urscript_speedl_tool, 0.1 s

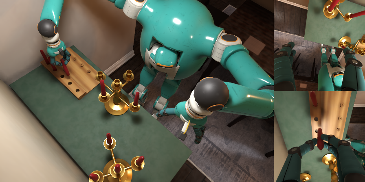R -314 807 581, -1 100 1, 64 -1 77, 6, tips 0 -12 145, 12 11 146, -12 12 146. L 195 572 182, 0 100 0, -85 0 52, 126, tips 0 75 145, 12 -74 147, -12 -74 147. Base. Camera 1014, 9 88 47, 100 -10 0

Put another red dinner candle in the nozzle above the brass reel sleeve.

speedl(in_tool([-0.180, 0.050, -0.132, -0.02, 0.00, -0.51]), a=5) # right
rq_move(255) # right
set_thumb([0.000, 0.000, 0.000]) # right
set_index([0.000, 0.000, 0.000]) # right
set_middle([0.000, 0.000, 0.000]) # right
speedl(in_tool([0.000, 0.000, 0.000, 0.00, 0.00, 0.00]), a=5) # left
rq_move(0) # left
set_thumb([0.000, 0.000, 0.000]) # left
set_index([0.000, 0.000, 0.000]) # left
set_middle([0.000, 0.000, 0.000]) # left
set_base([0.000, 0.000, 0.00])
